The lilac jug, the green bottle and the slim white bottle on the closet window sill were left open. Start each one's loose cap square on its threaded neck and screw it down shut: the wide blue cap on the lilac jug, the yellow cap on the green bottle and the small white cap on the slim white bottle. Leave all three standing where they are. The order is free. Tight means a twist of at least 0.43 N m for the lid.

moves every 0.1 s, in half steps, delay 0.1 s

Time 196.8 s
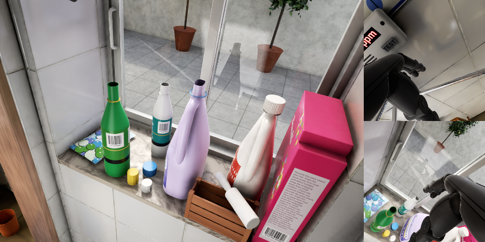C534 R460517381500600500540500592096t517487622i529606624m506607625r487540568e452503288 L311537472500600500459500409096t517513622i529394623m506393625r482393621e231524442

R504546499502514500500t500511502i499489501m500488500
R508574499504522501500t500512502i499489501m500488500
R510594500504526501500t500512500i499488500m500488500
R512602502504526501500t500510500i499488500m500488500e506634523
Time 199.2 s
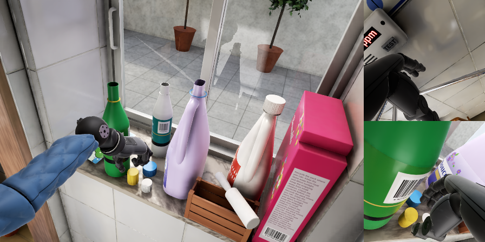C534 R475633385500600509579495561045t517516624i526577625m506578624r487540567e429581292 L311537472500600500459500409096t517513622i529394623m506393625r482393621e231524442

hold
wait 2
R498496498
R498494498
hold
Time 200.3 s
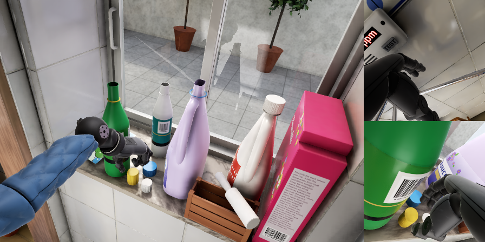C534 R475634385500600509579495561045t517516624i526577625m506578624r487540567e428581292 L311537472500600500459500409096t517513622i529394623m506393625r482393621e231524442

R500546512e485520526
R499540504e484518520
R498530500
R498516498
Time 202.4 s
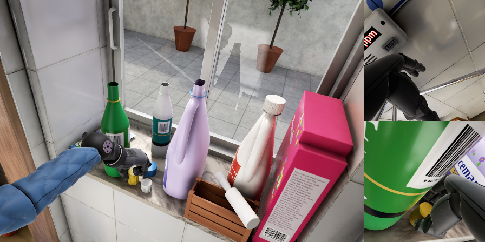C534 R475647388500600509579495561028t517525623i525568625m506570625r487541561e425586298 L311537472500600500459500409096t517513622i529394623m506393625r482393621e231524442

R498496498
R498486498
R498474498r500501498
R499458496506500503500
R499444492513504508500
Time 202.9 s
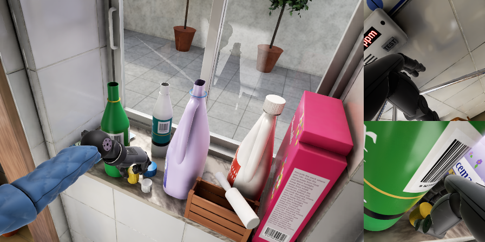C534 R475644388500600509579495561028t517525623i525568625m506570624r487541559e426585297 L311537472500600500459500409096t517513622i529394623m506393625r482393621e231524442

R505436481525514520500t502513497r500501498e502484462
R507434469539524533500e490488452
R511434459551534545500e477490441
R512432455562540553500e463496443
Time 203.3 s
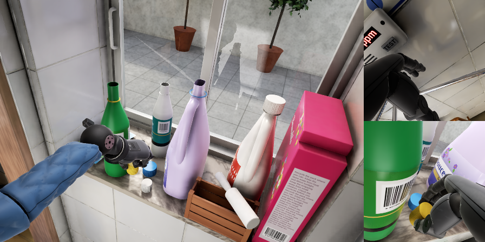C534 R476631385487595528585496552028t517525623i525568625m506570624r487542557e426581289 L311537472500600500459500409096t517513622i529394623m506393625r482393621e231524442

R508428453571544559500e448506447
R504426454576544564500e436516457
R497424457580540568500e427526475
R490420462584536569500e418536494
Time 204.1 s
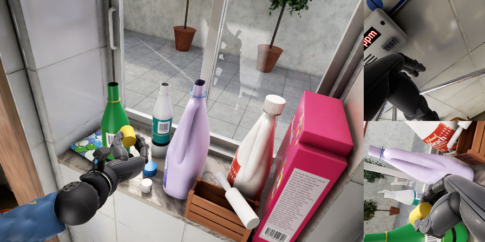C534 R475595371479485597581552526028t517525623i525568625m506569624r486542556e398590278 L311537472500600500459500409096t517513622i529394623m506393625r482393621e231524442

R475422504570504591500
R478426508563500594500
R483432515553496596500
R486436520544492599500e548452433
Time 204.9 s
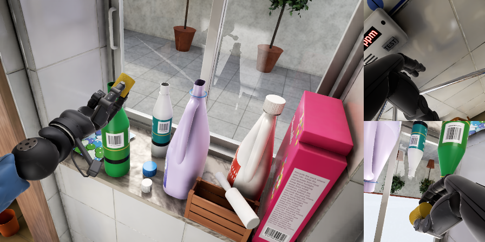C534 R471564375556442559484563576028t517525623i525568625m506569624r486542556e406575263 L311537472500600500459500409096t517513622i529394623m506393625r482393621e231523442

R494464521506492584500
R493472519503494567500
R494482513499498544500e541434507
R495488505499500530500e521468510
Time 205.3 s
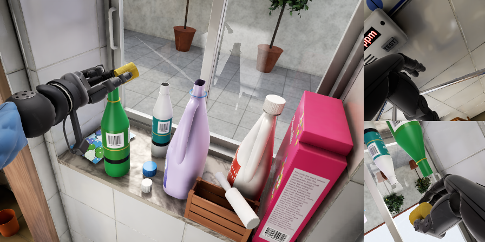C534 R471559380577481561449538577028t517525623i525568625m506569624r486542556e429545258 L311537472500600500459500409096t517513622i529394623m506393625r482393621e231524442

R497490504497502528500e511488506
R497490504497502528500e511492508
R497490506497500528500e511496508
R497490508497500528500e511498508
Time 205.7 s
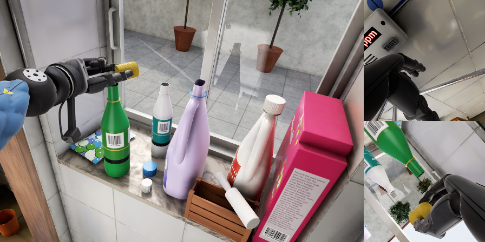C534 R470557381580500561442527577028t517525623i525568625m506569624r486542556e433540259 L311537472500600500459500409096t517513622i529394623m506393625r482393621e231524442

R497490508499500530500e512494510
R494490509495502542500e520486516
R493492515489504555500e532480528
R490490521485506562500e537488535
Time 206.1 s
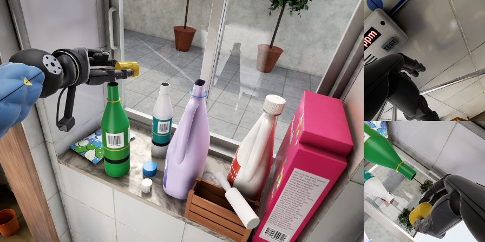C534 R470557383577522560437514576028t517525623i525568625m506569624r486542556e436538262 L311537472500600500459500409096t517513622i529394623m506393625r482393621e231524442

R486492524482510572500e542500552
R482494533477514587500e553500572
R477496539470518594500e560478587
R477496541467520590500
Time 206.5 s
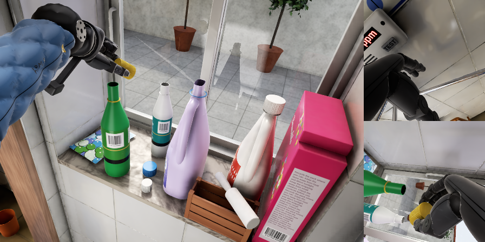C534 R467558389556567548441491580028t517525623i525568625m506569624r486542556e445537273 L311537472500600500459500409096t517513622i529394623m506393625r482393621e231524442

R477502539467518577500
R480508535471516564500
R485510526478512547500
R492512513487504526500
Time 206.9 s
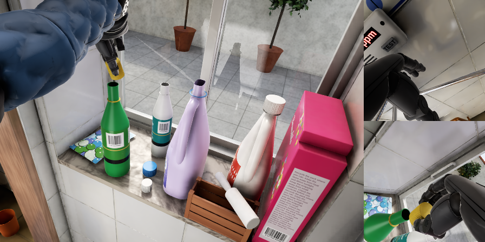C534 R461560397510597522462483591028t517525623i525568625m506569624r486542556e455522290 L311537472500600500459500409096t517513622i529394623m506393625r482393621e231524442

R495510503494500511500
R496502497497500504500
hold
hold
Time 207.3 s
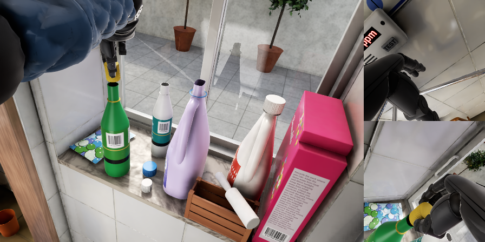C534 R460562399497599515466485593028t517525623i525568625m506569624r486542556e457518295 L311537472500600500459500409096t517513622i529394623m506393625r482393621e230524442

hold
R494506497
R493514495
R493516493
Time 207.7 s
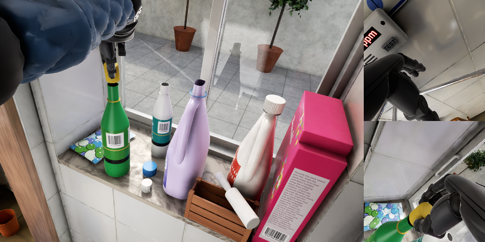C534 R459563399498599515466485593028t517525623i525568625m506569624r486542556e456518295 L311537472500600500459500409096t517513622i529394623m506393625r482393621e230524442

R495512495
R498506498
R498502500
R500500502
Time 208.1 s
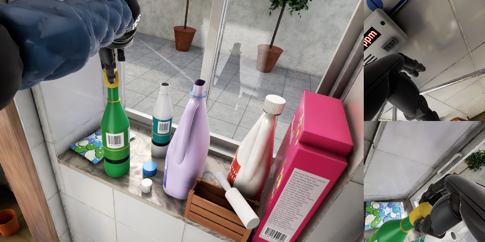C534 R459566398498599515466485593028t517525623i525568625m506569624r486542556e456519294 L311537472500600500459500409096t517513622i529394623m506393625r482393621e231524442

R499500504
R499500504496500501500
R499502504491500505500
R499504506485500508500
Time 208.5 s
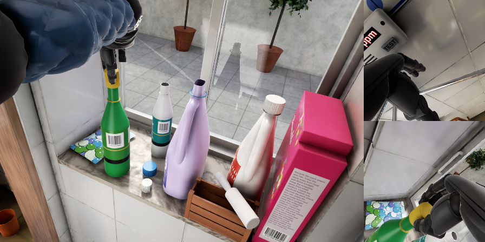C534 R460567399497599513466487593028t517525623i525568625m506569624r486542556e457518296 L311537472500600500459500409096t517513622i529394623m506393625r482393621e231524442

R501504506482500509500
R500500502487500506500
R498498500
hold
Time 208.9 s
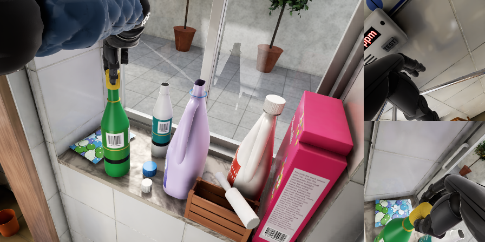C534 R460568400492600502466495594028t517525623i525568625m506569624r486542556e458513303 L311537472500600500459500409096t517513622i529394623m506393625r482393621e231524442

hold
R497506495
R499516496
R498524498
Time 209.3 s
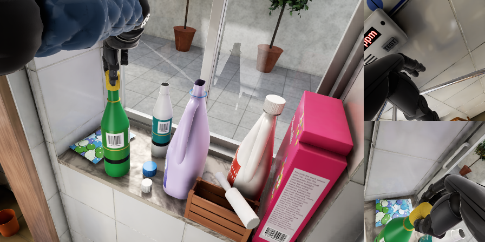C534 R460569400492600503466495594028t517525623i525568625m506569624r486542556e458513303 L311537472500600500459500409096t517513622i529394623m506393625r482393621e230524442

R498526498
R496524497e501494508
R496518497500504500500e501492508
R498508498500520498500e497492491
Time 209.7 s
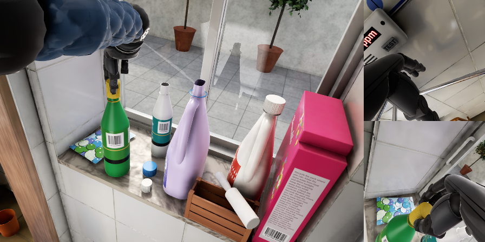C534 R460575400492600503467495594028t517525623i525568625m506569624r486542556e458513303 L311537472500600500459500409096t517513622i529394623m506393625r482393621e230524442

R498502498500536500500e495496479
R496500497500546500500
R496498497500550500500e494484485
R496498497500550500500e493466493
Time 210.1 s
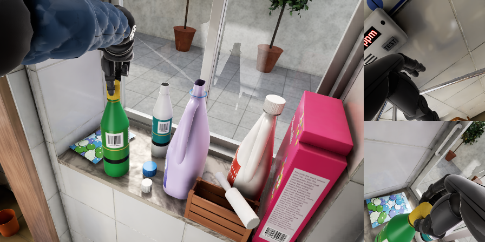C534 R460576400493600505494495600027t517525623i525568625m506569624r486542556e457513300 L311537472500600500459500409096t517513622i529394623m506393625r482393621e231524442

R498498498500550500500
R496498497500550500500
R496498497500550500500
R498498498500552500500
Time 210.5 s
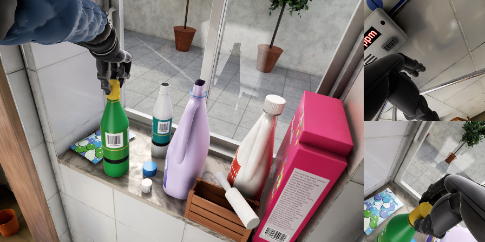C534 R460576400495600507531495595027t517525623i525568625m506569624r486542556e456507298 L311537472500600500459500409096t517513622i529394623m506393625r482393621e231524442

R498498498500558500500
R498498500500564500500
R500498500500572500500
R500498500502582500500
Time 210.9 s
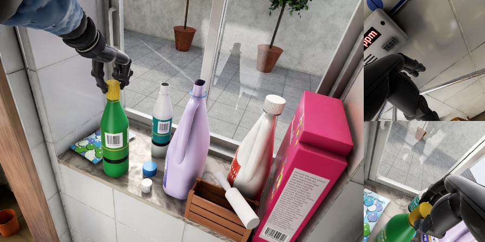C534 R460576400499600508569495572027t517525623i525568625m506569624r486542556e456504303 L311537472500600500459500409096t517513622i529394623m506393625r482393621e231524442

R498498502502588500500
R498498502500590500500
R498498500500590500500t500513497m500493497r500501500
R500498498500590500500
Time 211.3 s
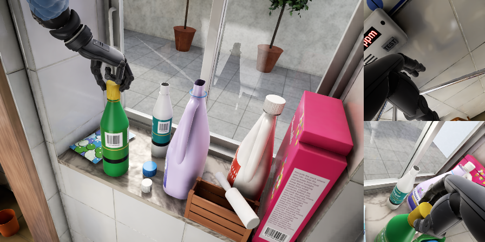C534 R460576401504600507599495515028t517525623i525568625m506569624r486542556e454494323 L311537472500600500459500409096t517513622i529394623m506393625r482393621e231524442

R500498498500590500500
R500498498500590500500
R500498498500590498500
R502498498500590498500
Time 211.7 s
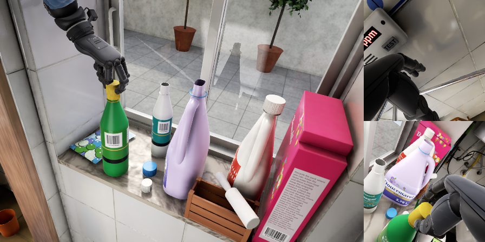C534 R460576401508600503586495449027t516525623i525568625m506569624r486543556e449491343 L311537472500600500459500409096t517513622i529394623m506393625r482393621e231524442

R502498498500584500500
R501498496500568500500
R501498496500546500500t502509498i500496499m500496499
R501498496500522500500t500502500i500499500m500499500
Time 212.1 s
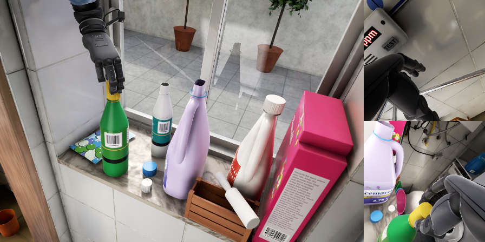C534 R460576401509600498544495411027t516525623i525568625m506569624r486543556e445495355 L311537472500600500459500409096t517513622i529394623m506393625r482393621e230524442

Rt500499500i500501500m500501500
Rt500499500i500502500m500501500
Rt500498500i500502500m500502500
Rt500498500i500503500m500503500
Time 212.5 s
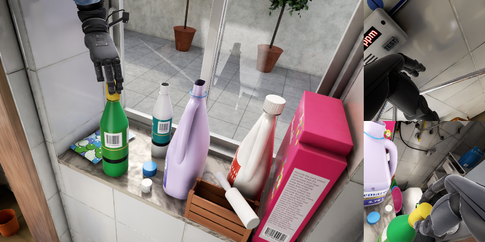C534 R460576401508600498539495408031t516522624i526570625m506571624r486543556e445496356 L311537472500600500459500409096t517513622i529394623m506393625r482393621e230524442

Rt500493500i501507500m500507500r500499502
R498498498t501491500i501508500m500507500r500499505
Rt502491500r500499506
Rt501496500r500499505
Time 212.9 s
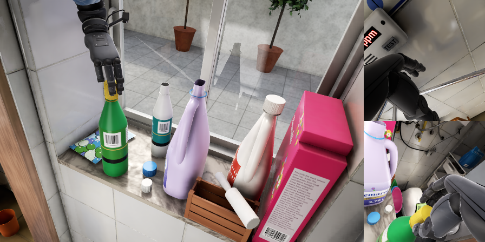C534 R460576401509600498539494408045t516515624i526577625m506578624r487542559e445496356 L311537472500600500459500409096t517513622i529394623m506393625r482393621e230524442

Rt501500500r500499505
Rt500502500i500501500r500499504
R498492498r500499504e502504500
R500480498r500499502e503500496
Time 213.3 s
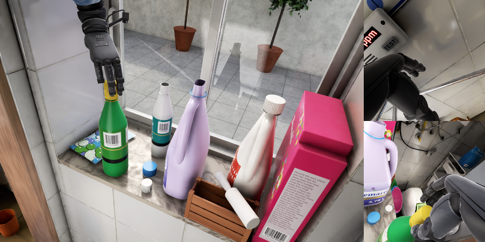C534 R460576401509600498540494408049t517514624i526579625m506579624r487541565e445496356 L311537472500600500459500409096t517513622i529394623m506393625r482393621e230524442

R501468496500494500500
R499458496500474502500
R497458495500452502500
R496472497500426502500
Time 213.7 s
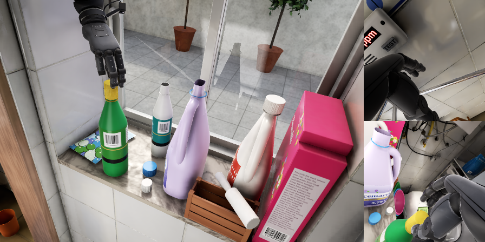C534 R461569401508600499552495414048t517514624i526579625m506579624r487540567e445493353 L311537472500600500459500409096t517513622i529394623m506393625r482393621e230523442

R498488498500408502500t500501500i500499500
R499496496499402504500t500506500i500497500m500498500r500500499
R498498498499400504500t500501500i500499500m500500501r500500501e528506418
R498500498498400502500m500499500r500500501
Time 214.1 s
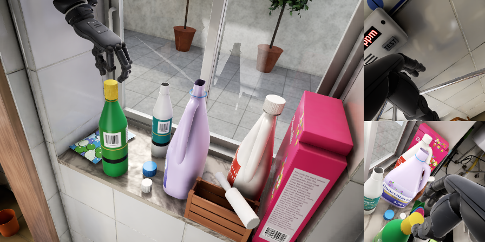C534 R460567401505600503594496467045t517517624i526578625m506578624r487540566e449488340 L311537472500600500459500409096t517513622i529394623m506393625r482393621e230523442

R499500496498402502500t500499500r500500501
R496500497498402502500
R496500497498402502500
R499500496498408500500
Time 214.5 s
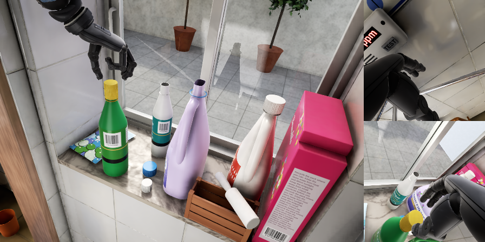C534 R460568401501600503592498540045t517516624i526578625m506578624r487540567e455494319 L311537472500600500459500409096t517513622i529394623m506393625r482393621e230524442

R499500496498414500500
R498500498498420498500
R498498498498426498500
R499498496498430498500
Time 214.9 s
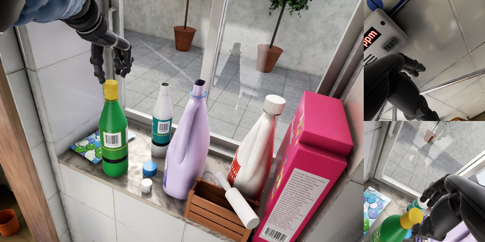C534 R460568400500600502550498587045t517516624i526578625m506578624r487540567e456505302 L311537472500600500459500409096t517513622i529394623m506393625r482393621e230524442

R498498498498438498500
R498500498498448498500
R498498498500470498500
R497496495500490500500
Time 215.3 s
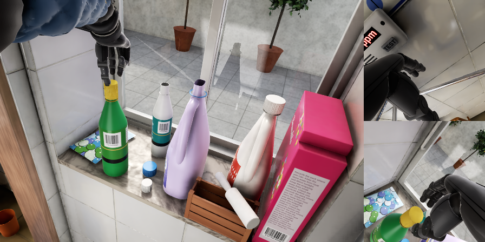C534 R460568400500600501510499600045t517516624i526578625m506578624r487540567e456509299 L311537472500600500459500409096t517513622i529394623m506393625r482393621e231524442

R497496495
hold
R496498497
R492502499
R488506500
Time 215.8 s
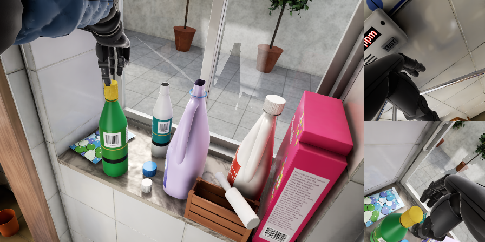C534 R460568400500600501508499600045t517516624i526578625m506578624r487540567e456509299 L311537472500600500459500409096t517513622i529394623m506393625r482393621e231524442

R490512498
R494520497
R496526497
R498526498
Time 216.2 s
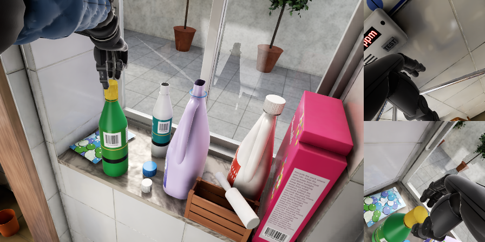C534 R458571400500600501508499600045t517516624i526578625m506578624r487540567e457509300 L311537472500600500459500409096t517513622i529394623m506393625r482393621e231524442

R498518498
R496510497t500503500i500497500m500498500
Rt500505500i500495500m500495500
Rt500505500
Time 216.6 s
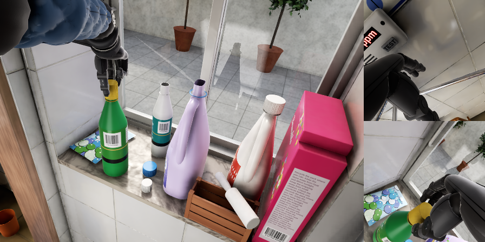C534 R458576400500600501508499600045t517516624i526578625m506577624r487540567e457509301 L311537472500600500459500409096t517513622i529394623m506393625r482393621e231524442

R498496498t500505500i500495500m500496500
Rt500504500i500495500m500496500
Rt500504500i500495500m500496500
Rt500504500i500495500m500496500
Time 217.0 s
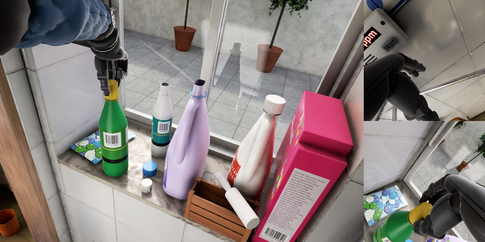C534 R458576400500600501508499600033t517522624i526571625m506572624r487540567e457509301 L311537472500600500459500409096t517513622i529394623m506393625r482393621e231524442

Rt500501500i500499500m500500501
Rt501516496i499493498m500494498r500500498
Rt503531489i499485495m500486494r500500497
R498500498t505541482i498479493m500480491
R498506498500508498500t505539483m500481492r500500497
